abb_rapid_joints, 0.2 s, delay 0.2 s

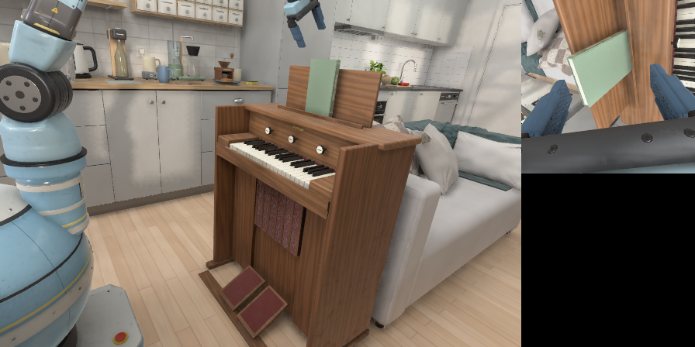R joints 23 21 15 84 2 38 -101, 938 -135 1201, 62 0 -79, -79 1 -62, 92. Camera 178 -933 1106, 56 75 -35, 82 -57 7
MoveAbsJ [22.7,21.2,14.8,84.1,2.1,37.8,-101.5], vmax, fine, tool0;
g_MoveTo 91.7;

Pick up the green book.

MoveAbsJ [15.4,28.4,12.3,73.3,-3.1,43.5,-94.6], vmax, fine, tool0;
g_MoveTo 61.0;
